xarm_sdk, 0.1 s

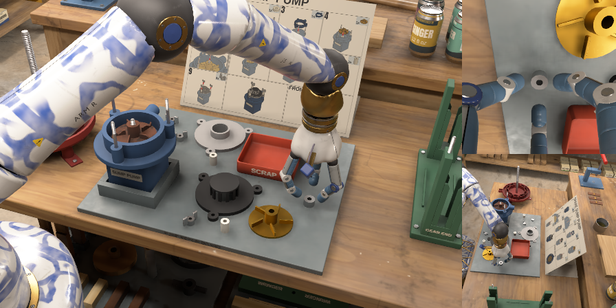R 519 -367 854, 0 -1 -100, 49 87 0, 36, tips 0 -26 147, 22 13 146, -22 13 146. Base. Camera -247 -452 1530, 75 24 -62, 31 -95 1
arm.set_servo_cartesian([519.1, -366.7, 853.8, -179.8, 0.4, 150.6])
arm.set_gripper_position(214)
arm.move_thumb(0.0, -26.2, 146.8)
arm.move_index(22.3, 12.7, 146.3)
arm.move_middle(-22.4, 12.9, 146.4)
base.move(0.0, 0.0, 0.0)

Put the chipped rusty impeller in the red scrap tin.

arm.set_servo_cartesian([519.8, -364.6, 903.5, -179.9, 0.3, 150.6])
arm.set_gripper_position(222)
arm.move_thumb(0.0, -26.3, 147.0)
arm.move_index(22.5, 13.0, 146.5)
arm.move_middle(-22.5, 12.7, 146.6)
